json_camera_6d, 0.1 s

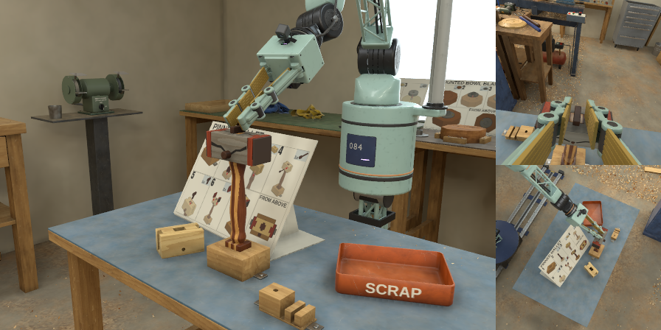R -15 -101 958, -55 70 -46, -74 -16 65, 26. Base. Camera 463, 0 -97 -23
{"arm": {"position": [-0.015, -0.101, 0.958], "rotation": [-0.384, -0.698, -0.605, -0.740, -0.159, 0.654], "gripper": 0.026}, "base": [0.000, 0.000, 0.000]}

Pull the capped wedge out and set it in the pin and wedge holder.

{"arm": {"position": [-0.016, -0.098, 0.959], "rotation": [-0.389, -0.697, -0.602, -0.734, -0.160, 0.660], "gripper": 0.026}, "base": [0.000, 0.000, 0.000]}
